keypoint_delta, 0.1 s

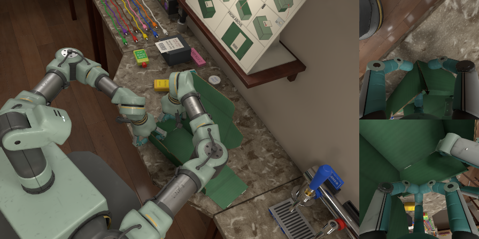R 27 1004 831, -13 97 21, -94 -19 29, 0, tips 0 -8 130, 7 3 130, -6 3 131. L -39 1055 770, 24 96 18, -29 -11 95, 38, tips 0 28 133, 20 -11 131, -25 -16 132. Base. Camera 1075, 5 77 63, 100 -7 0

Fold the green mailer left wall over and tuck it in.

R501509501500500499500500500t500499502i499499500m502498500 L496501514525496502503499477t500501500i504497502m490497501 B500500500
